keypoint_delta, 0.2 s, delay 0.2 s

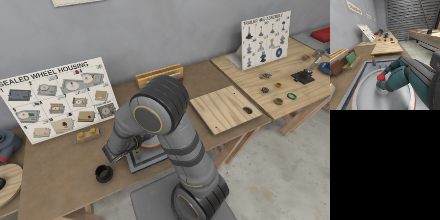R -69 598 390, -6 63 78, 100 0 7, 9, tips 13 24 104, 13 53 105, 6 38 53. Base. Camera 1484, 0 78 63, 100 0 0

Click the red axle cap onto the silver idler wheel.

R500515501508501500491502499t501513496i501488496m500500500 B500500500
